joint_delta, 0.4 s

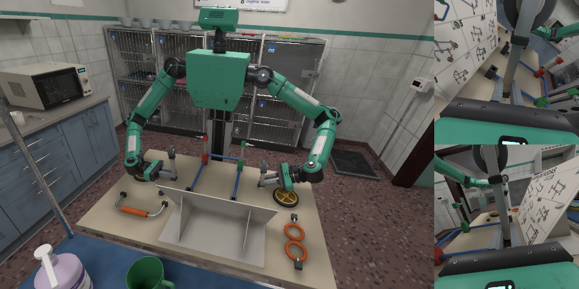R joints 23 34 -43 84 -44 61 -100, 537 -84 143, -1 100 0, 100 1 0, 15. L joints 22 66 -40 93 -47 66 -70, 497 326 167, 1 -89 -45, -91 -20 37, 15. Torso joints 759. Base. Camera 1204 249 761, -84 -17 -52, -23 97 5

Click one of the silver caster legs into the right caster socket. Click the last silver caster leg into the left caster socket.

R500500500501500500500485 L518431528459490532352485 B500500500
